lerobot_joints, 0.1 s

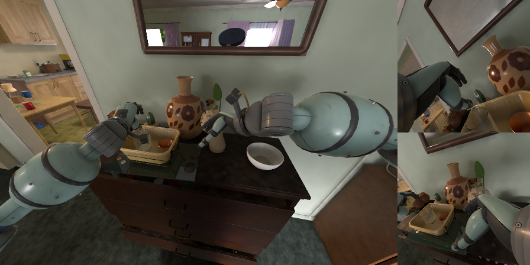R joints 89 52 -73 137 54 -72 120, 484 -65 223, 19 67 -72, 96 -27 0, 87, tips 15 -4 124, 21 98 126, 4 98 126, -13 98 121. L joints 52 40 -45 124 -1 -74 58, 633 175 214, 74 1 -67, -67 -1 -74, 44, tips 15 -17 125, 24 -76 125, 6 -77 125, -10 -40 66. Torso joints 453. Camera 138 -10 459, 83 -9 -54, -11 -99 0
{"right_j1.pos": 89.1, "right_j2.pos": 52.1, "right_j3.pos": -73.0, "right_j4.pos": 137.0, "right_j5.pos": 53.5, "right_j6.pos": -72.4, "right_j7.pos": 120.0, "right_grip.pos": 91, "right_thumb_x.pos": 15.3, "right_thumb_y.pos": -4.4, "right_thumb_z.pos": 124.4, "right_index_x.pos": 20.6, "right_index_y.pos": 97.9, "right_index_z.pos": 125.8, "right_middle_x.pos": 3.7, "right_middle_y.pos": 97.8, "right_middle_z.pos": 125.6, "right_ring_x.pos": -12.7, "right_ring_y.pos": 98.5, "right_ring_z.pos": 121.4, "left_j1.pos": 51.6, "left_j2.pos": 40.3, "left_j3.pos": -45.2, "left_j4.pos": 124.0, "left_j5.pos": -1.3, "left_j6.pos": -74.0, "left_j7.pos": 58.1, "left_grip.pos": 46, "left_thumb_x.pos": 15.3, "left_thumb_y.pos": -17.4, "left_thumb_z.pos": 124.7, "left_index_x.pos": 23.5, "left_index_y.pos": -76.5, "left_index_z.pos": 125.2, "left_middle_x.pos": 6.2, "left_middle_y.pos": -77.0, "left_middle_z.pos": 125.3, "left_ring_x.pos": -9.8, "left_ring_y.pos": -39.8, "left_ring_z.pos": 65.8, "t1.pos": 452.6}

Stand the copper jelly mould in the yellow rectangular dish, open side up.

{"right_j1.pos": 89.1, "right_j2.pos": 52.1, "right_j3.pos": -73.0, "right_j4.pos": 137.0, "right_j5.pos": 53.5, "right_j6.pos": -72.4, "right_j7.pos": 120.0, "right_grip.pos": 91, "right_thumb_x.pos": 15.2, "right_thumb_y.pos": -4.5, "right_thumb_z.pos": 124.4, "right_index_x.pos": 20.6, "right_index_y.pos": 98.0, "right_index_z.pos": 125.8, "right_middle_x.pos": 3.7, "right_middle_y.pos": 97.6, "right_middle_z.pos": 125.6, "right_ring_x.pos": -12.7, "right_ring_y.pos": 98.6, "right_ring_z.pos": 121.4, "left_j1.pos": 51.7, "left_j2.pos": 40.5, "left_j3.pos": -45.0, "left_j4.pos": 123.9, "left_j5.pos": -1.0, "left_j6.pos": -73.9, "left_j7.pos": 57.9, "left_grip.pos": 47, "left_thumb_x.pos": 15.5, "left_thumb_y.pos": -16.9, "left_thumb_z.pos": 124.7, "left_index_x.pos": 23.5, "left_index_y.pos": -76.7, "left_index_z.pos": 125.2, "left_middle_x.pos": 6.1, "left_middle_y.pos": -77.2, "left_middle_z.pos": 125.3, "left_ring_x.pos": -9.8, "left_ring_y.pos": -39.9, "left_ring_z.pos": 65.3, "t1.pos": 452.6}
